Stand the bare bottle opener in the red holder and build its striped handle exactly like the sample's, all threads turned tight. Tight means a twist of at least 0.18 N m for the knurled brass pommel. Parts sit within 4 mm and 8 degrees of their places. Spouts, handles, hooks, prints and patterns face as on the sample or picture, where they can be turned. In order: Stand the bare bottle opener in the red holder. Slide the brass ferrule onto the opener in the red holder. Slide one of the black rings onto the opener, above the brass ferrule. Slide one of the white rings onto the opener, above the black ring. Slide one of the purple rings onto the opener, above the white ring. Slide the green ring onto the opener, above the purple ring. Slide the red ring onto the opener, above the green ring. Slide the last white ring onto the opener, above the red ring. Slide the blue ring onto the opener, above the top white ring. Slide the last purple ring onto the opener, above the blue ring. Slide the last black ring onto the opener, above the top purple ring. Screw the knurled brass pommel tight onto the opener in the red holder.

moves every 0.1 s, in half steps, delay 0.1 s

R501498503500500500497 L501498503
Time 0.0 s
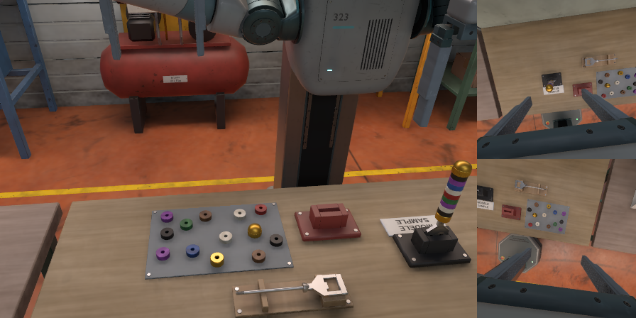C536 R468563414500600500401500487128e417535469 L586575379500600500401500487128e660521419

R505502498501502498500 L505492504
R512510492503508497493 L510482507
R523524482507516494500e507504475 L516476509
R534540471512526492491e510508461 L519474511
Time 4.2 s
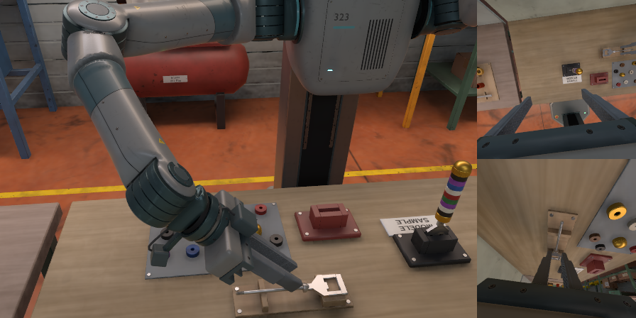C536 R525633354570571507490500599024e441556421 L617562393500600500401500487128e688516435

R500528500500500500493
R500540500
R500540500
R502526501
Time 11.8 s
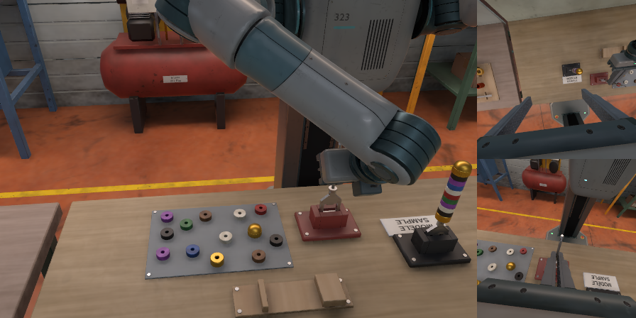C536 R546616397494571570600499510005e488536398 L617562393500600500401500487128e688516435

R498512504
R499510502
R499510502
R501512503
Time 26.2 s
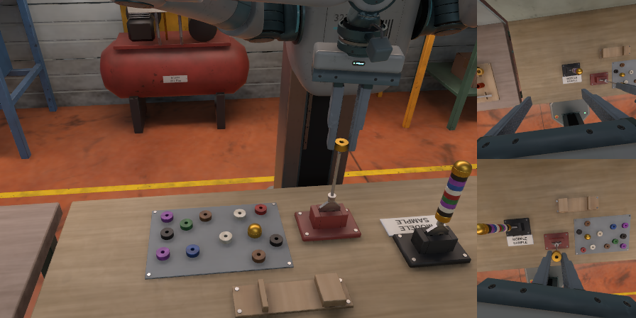C536 R547598396500600501401500513024e464528412 L617562393500600500401500487128e687516435

R499560502
R499584502
R501602503e501554477
R501604503e501554478
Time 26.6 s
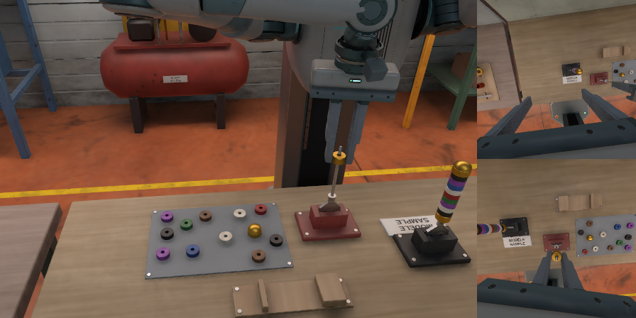C536 R547607396500600501401500513024e464533410 L617562393500600500401500487128e687516435

R501586503e503544482
R500560504498500499510e503534488
R499530502
hold
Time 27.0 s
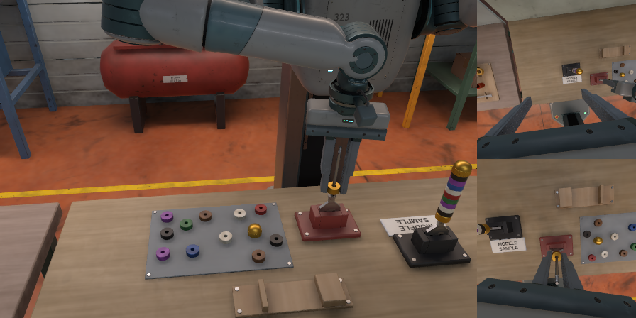C536 R547623396500600501401500513034e464541407 L617562393500600500401500487128e687516435

hold
R501498503
hold
hold
R501482503
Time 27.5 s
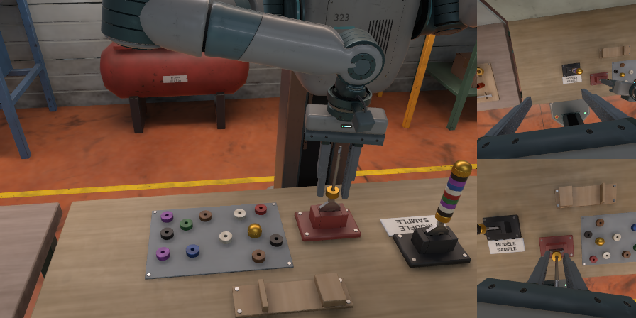C536 R547624396500600500401500513034e464542406 L617562393500600500401500487128e687516435

R499460502
R500424500500502500500
R499396502e500446520
R501374503500504500500e503434523
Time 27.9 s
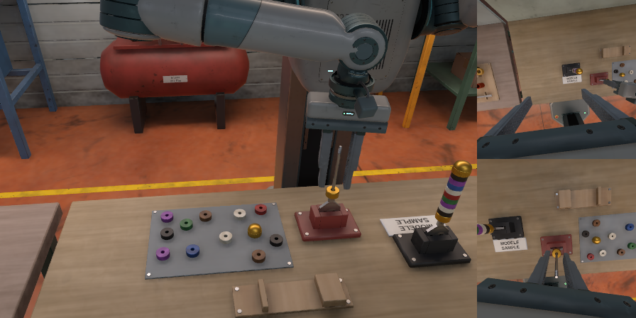C536 R547616396500600500401500513034e464539408 L617562393500600500401500487128e687516435

R501366503e504432526
R499364502500504500500e506436527
R494378499500506500500e502446525
R472444488500510500500e483484519
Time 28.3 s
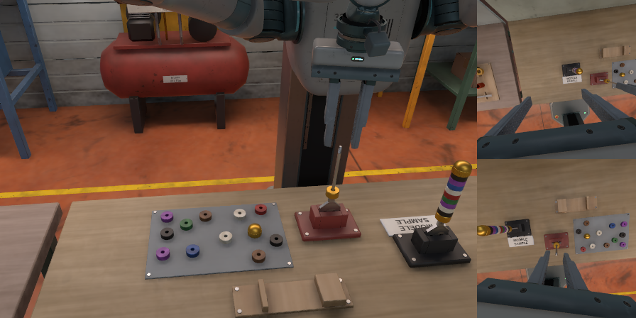C536 R547593396500600500401500516034e463527412 L617562393500600500401500487128e687516435

R447522477500514500500e460526513
R428584469502516501500e444560509
R423604467500516500500e441570510
R426608470499516502500e443572510
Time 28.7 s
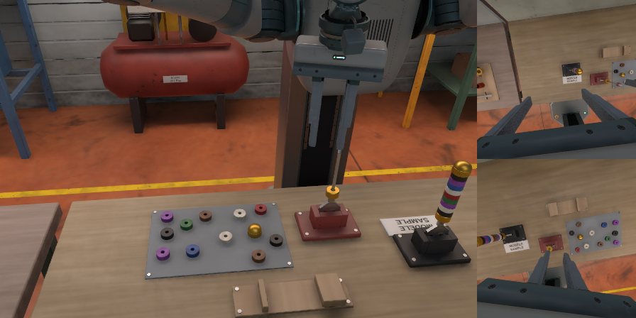C536 R538597391500600500403500524034e458528416 L617562393500600500401500487128e688516435

R429610472499516502500e450570511
R437614475499514502500e457568510
R445618476498512499500e466568507
R460620483498510499500e475564502
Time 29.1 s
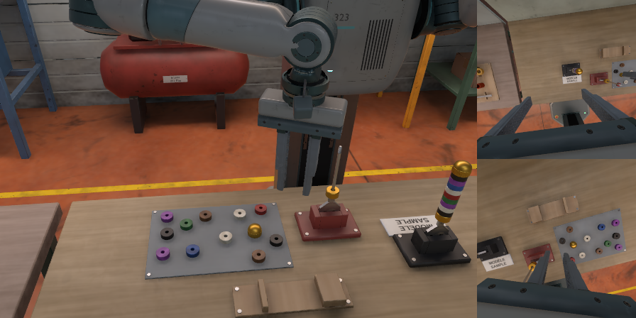C536 R526617386500600501405500533034e448541418 L617562393500600500401500487128e687516435

R472618490498508499500e486562496
R485596495497506501500e494548493
R492568499499504502500
R497534501
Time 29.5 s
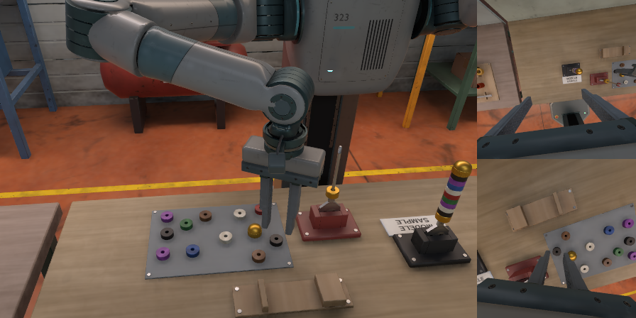C536 R520636384500600500407500537034e444551418 L617562393500600500401500487128e688516435

R502512501
hold
hold
hold
R502512501
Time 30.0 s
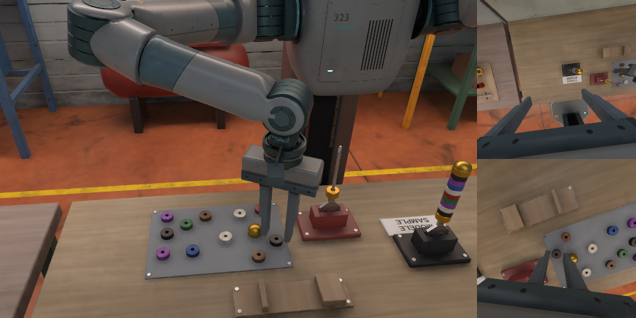C536 R520639384500600500407500538034e445554418 L617562393500600500401500487128e687516435

R502524501
R499526502
R499514502
R501506503
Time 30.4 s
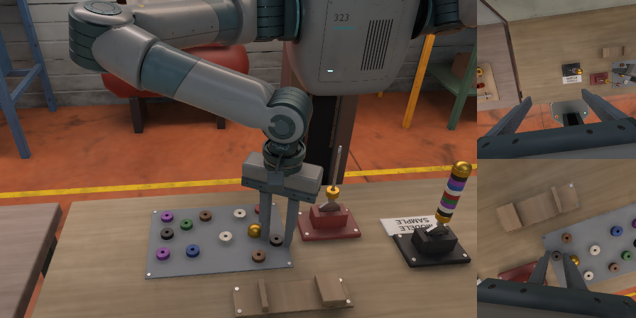C536 R520643384500600500407500537034e445555417 L617562393500600500401500487128e687516435

hold
hold
R502498501498500499486
hold
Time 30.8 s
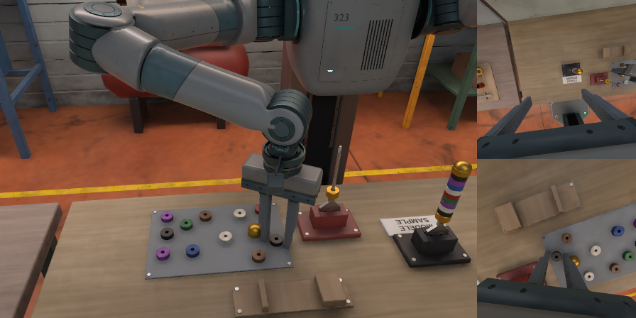C536 R520644384500600500407500538033e445556417 L617562393500600500401500487128e687516435

hold
hold
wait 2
R501482503
R503460503500496500500
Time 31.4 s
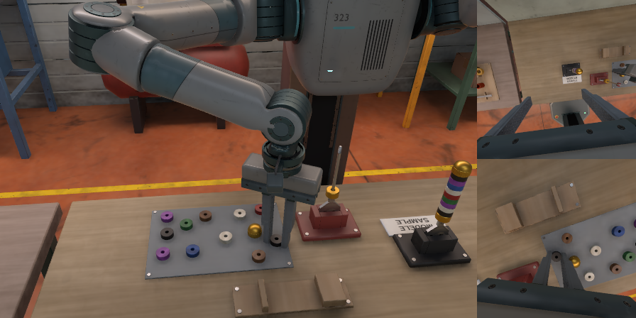C536 R521644384500600500407500538024e445556417 L617562393500600500401500487128e687516435

R510426507500492500500
R519398511500488500500e513448501
R529380515500486500500e517434501
R534372517502484501500
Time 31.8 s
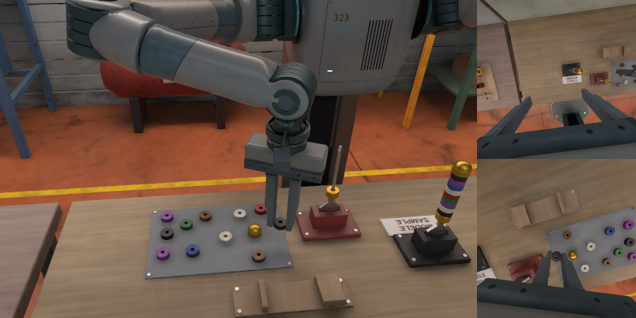C536 R522631385500600499406501533024e445551418 L617562393500600500401500487128e687516435

R536370518502484501500
R538370518502484501500
R540372519500484500500e534436497
R547380522500484500500e542434494
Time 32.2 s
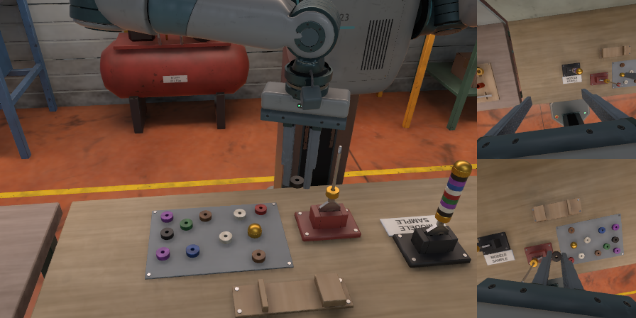C536 R529608387500600500403500524024e449539418 L617562393500600500401500487128e687516435

R569412532500484500500e555442483
R587448540500486500500e569456471
R582482538e566474468
R563496530500494500500e550486474
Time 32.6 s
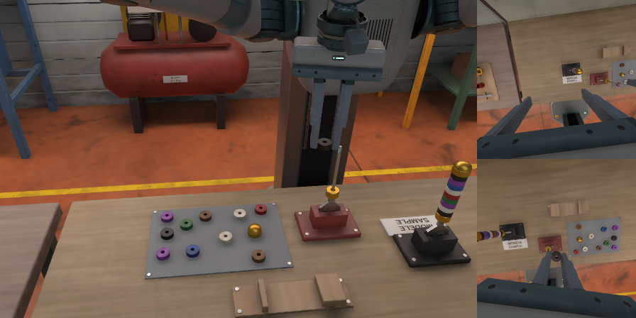C536 R541594393500600499401500514024e457529416 L617562393500600500401500487128e687516435

R536500518e529494484
hold
hold
hold
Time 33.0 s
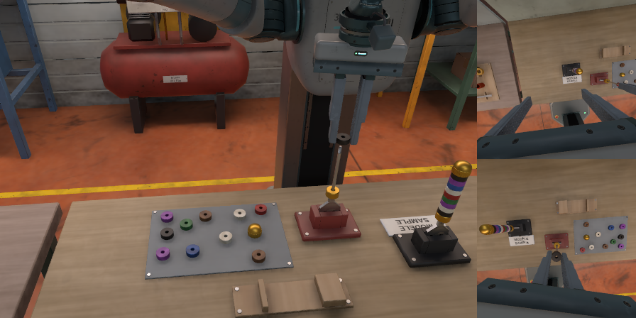C536 R547594395500600500401500513024e464526413 L617562393500600500401500487128e687516435

hold
R499506502
R499514502
R499518502
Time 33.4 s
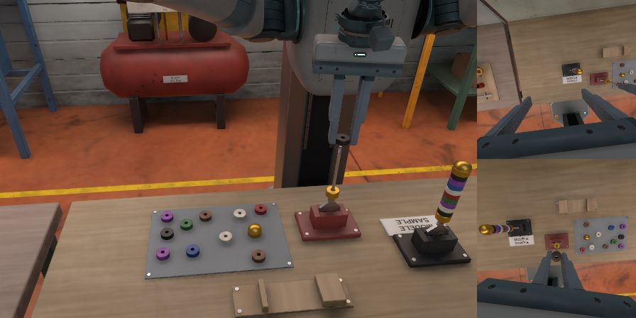C536 R547595395500600500401500513024e464526413 L617562393500600500401500487128e688516435

R501516503
R501510503
hold
hold
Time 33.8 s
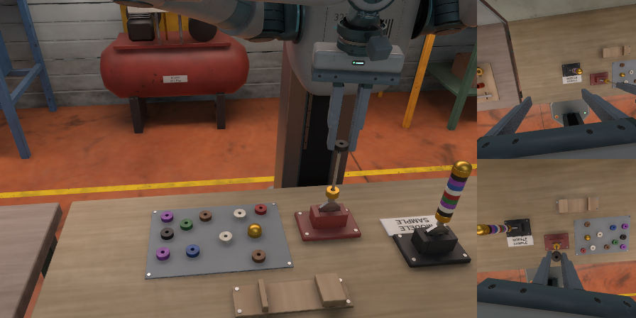C536 R547598395500600500401500513024e464528412 L617562393500600500401500487128e687516435

hold
R501510503
R501526503
R499552502
R499576502e501540483
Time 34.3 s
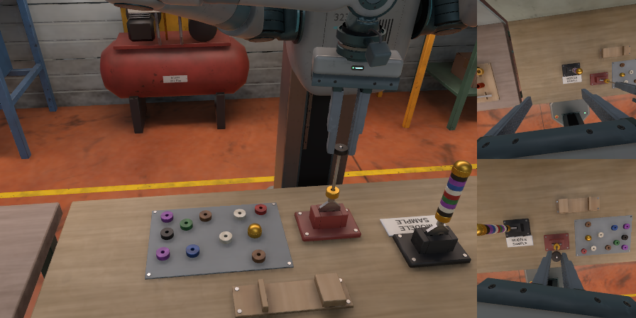C536 R547600395500600499401500513024e464529411 L617562393500600500401500487128e687516435

R499596502e500548480
R499600502e502552479
R501574503e503540484
R500550504500500500510e500528489
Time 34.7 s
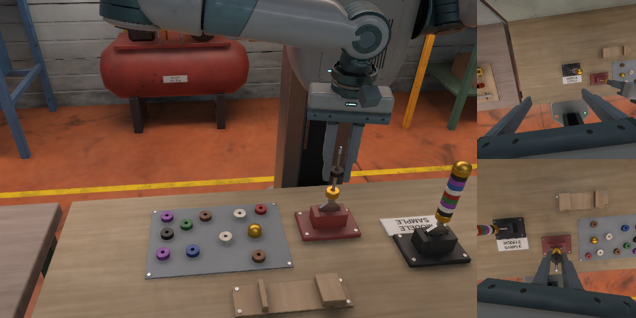C536 R547616395500600500401500513024e464536408 L617562393500600500401500487128e687516435

R501524503
hold
hold
hold
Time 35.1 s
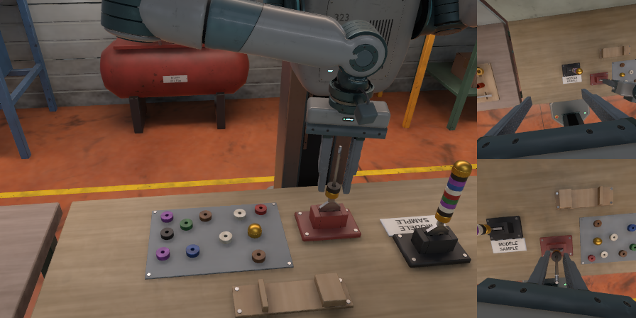C536 R547621395500600500401500513034e464540407 L617562393500600500401500487128e687516435

hold
R499482502
R499460502
R499424502
R501396503e498448519
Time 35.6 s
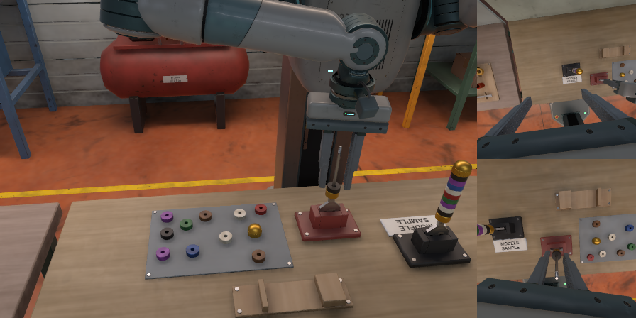C536 R547617395500600500401500513034e464539408 L617562393500600500401500487128e687516435

R501374503e500438524
R497374503e500440526
R476404505e483462530
R450450509e458490532
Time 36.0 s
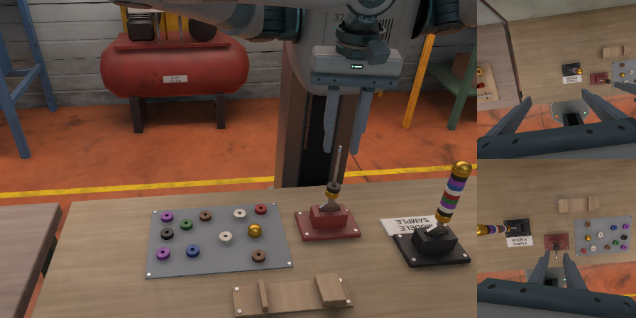C536 R546596395500600500401500513034e463529412 L617562393500600500401500487128e688516435

R423508512e430524535
R406550516e416548538
R397576517e409564544
R394582518e409570550
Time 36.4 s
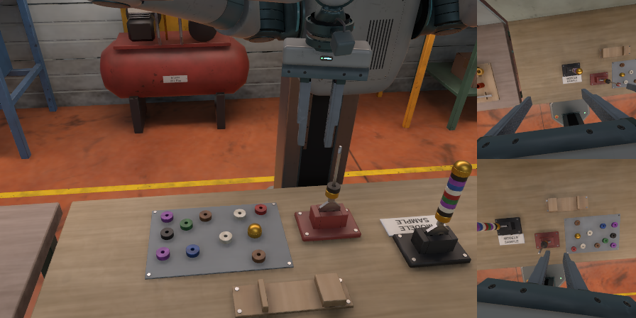C536 R533598397500600500401500513034e453530418 L617562393500600500401500487128e687516435

R396584518e411574555
R399584517e417570560
R408592517e427570558
R418600513e441570551
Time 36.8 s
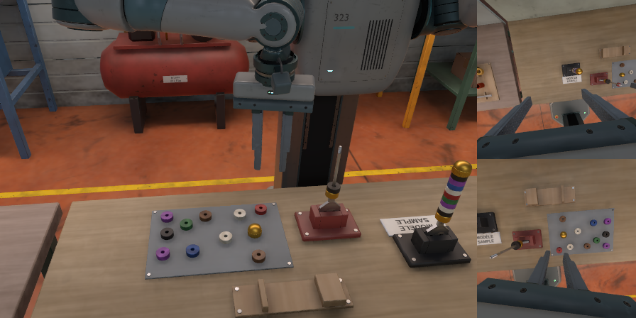C536 R515613400501600500401501513034e437542428 L617562393500600500401500487128e687516435

R439610511e456564537
R456612507e473556523
R476594505
R489568504
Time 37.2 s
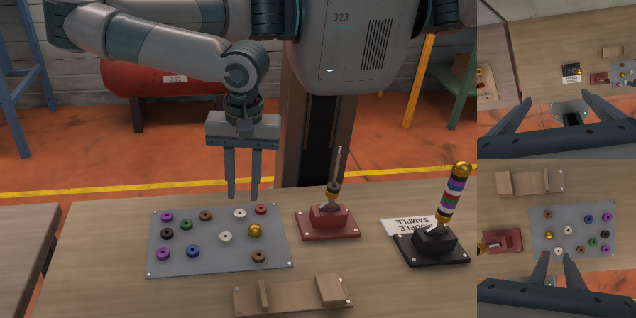C536 R504633401500600500401500513034e428554436 L617562393500600500401500487128e688516435

R497536503
hold
R501500503
hold
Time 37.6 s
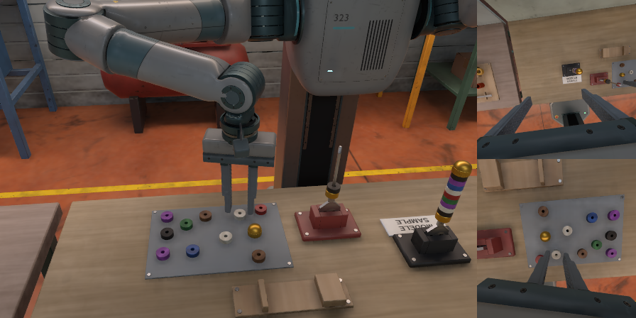C536 R503640401500600500401500513034e427558437 L617562393500600500401500487128e687516435

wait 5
R502496501
hold
hold
hold
R503512503
R503524503
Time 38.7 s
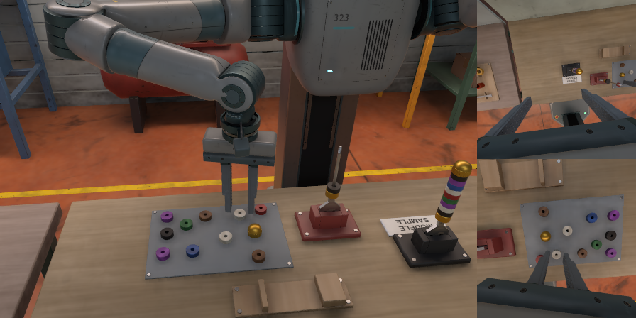C536 R503639401500600500401500513034e427558437 L617562393500600500401500487128e687516435

R501526503
R502516501
R502506501
hold
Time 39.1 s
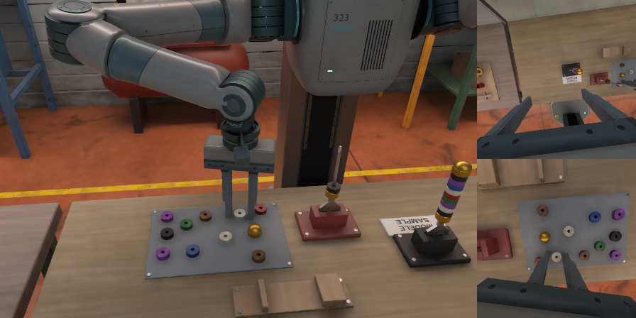C536 R503644401500600500401500513034e427560436 L617562393500600500401500487128e687516435

hold
R501498503500500500487
hold
hold
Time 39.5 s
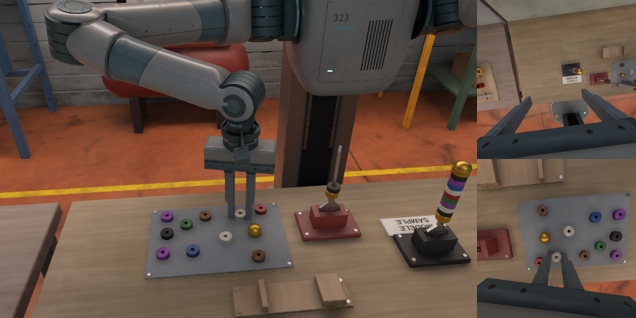C536 R503644401500600500401500513024e427560436 L617562393500600500401500487128e687516435

hold
R501498503500500500496
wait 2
R502484501
R506468501
R520438498
R538416497e527456473
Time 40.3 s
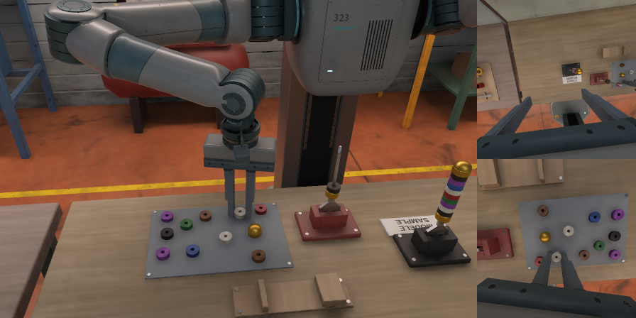C536 R503642401500600500401500513024e427559436 L617562393500600500401500487128e687516435

R557402494e540446458
R569398493e552438451
R573398492e556436450
R576398491e559432454
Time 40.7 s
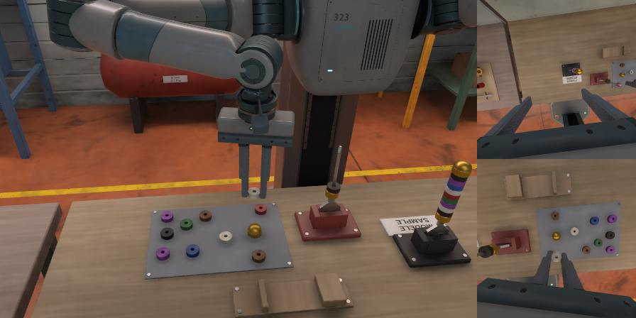C536 R512626400500600500401500513024e433551431 L617562393500600500401500487128e687516435

R576398491
R576400491
R576400491
R577404492
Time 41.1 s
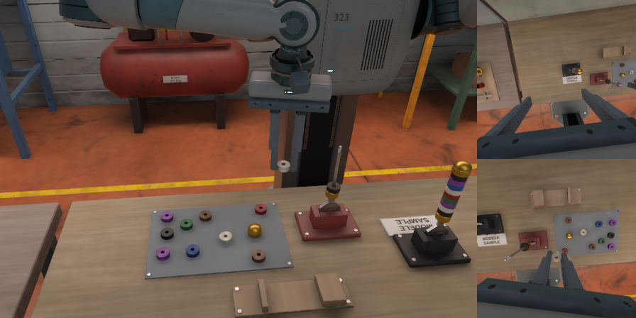C536 R525608398500600500401500513024e444539423 L617562393500600500401500487128e687516435

R586422492e582442461
R594448490e585452458
R582474492e575468463
R560492493
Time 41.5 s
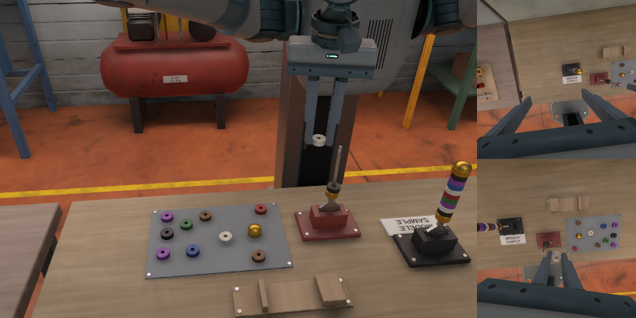C536 R539594396500600500401500513024e457528416 L617562393500600500401500487128e687516435

R532500496
hold
hold
hold
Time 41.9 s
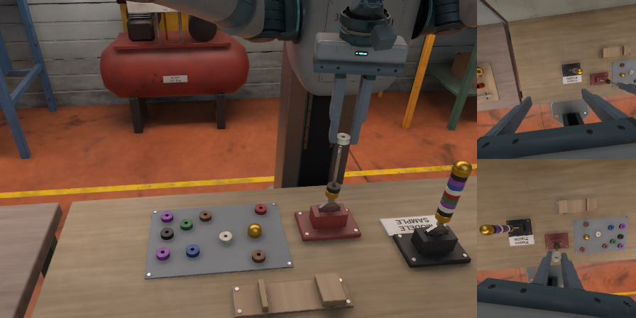C536 R547594395500600500401500513024e464526413 L617562393500600500401500487128e687516435

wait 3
R499500502
R498500504
hold
hold
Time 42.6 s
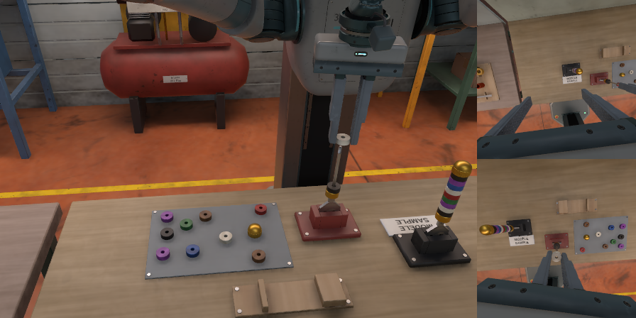C536 R547594395500600500401500513024e464526413 L617562393500600500401500487128e687516435

hold
R502506501
R500514500
R499518502
R499516502
